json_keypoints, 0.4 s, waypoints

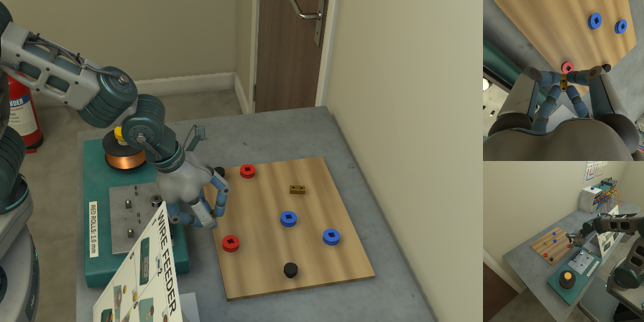R 515 80 100, 40 -5 -92, 11 -99 10, 19, tips 0 -19 157, 20 0 157, 0 20 157, -19 0 156. Base. Camera 397 -698 959, 17 72 -67, 98 -21 2
{"arm": {"points": [467.9, 86.6, 210.1, 513.2, 99.8, 98.0, 517.6, 61.0, 102.1], "thumb": [0.0, -18.5, 156.8], "index": [20.1, 0.0, 156.6], "middle": [0.0, 19.7, 156.8], "ring": [-19.1, 0.0, 156.5]}, "base": [0.0, 0.0, 0.000]}

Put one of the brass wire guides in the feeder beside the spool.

{"arm": {"points": [399.7, 162.2, 224.7, 425.1, 174.2, 107.4, 438.0, 152.7, 110.7], "thumb": [0.0, -7.1, 151.0], "index": [2.8, 0.0, 147.7], "middle": [0.0, 2.9, 148.6], "ring": [-3.1, 0.0, 148.4]}, "base": [0.2, 0.0, 0.000]}
